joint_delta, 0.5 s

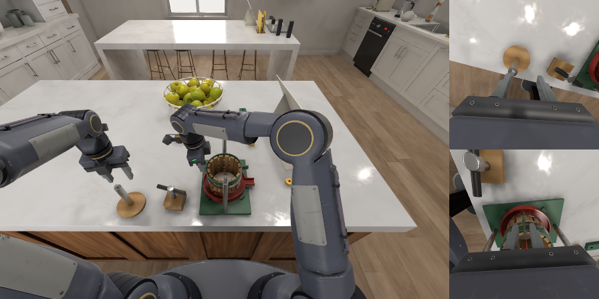R joints -31 53 18 72 -35 78 -34, 467 84 147, 3 -12 -99, 100 2 3, 22. L joints -11 7 -25 104 -18 65 4, 388 345 187, 2 0 -100, 19 -98 0, 52. Torso joints 589. Base. Head 0 47. Camera 52 3 682, 68 0 -73, 0 -100 0

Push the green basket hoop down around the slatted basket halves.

R681327540660570409365478 L450549598506508471270448 B500500500 E500500
